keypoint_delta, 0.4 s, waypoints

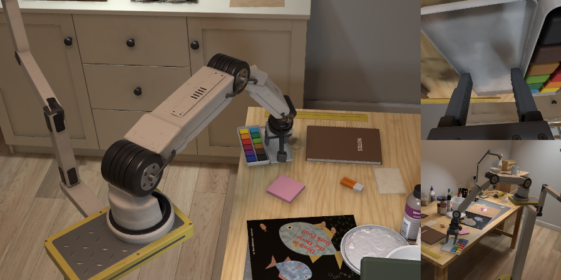R 130 1190 1443, -6 91 42, -99 0 -13, 44. Camera 1209, -3 63 77, 100 5 0

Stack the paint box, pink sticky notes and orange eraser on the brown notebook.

R519464491530500487513500515
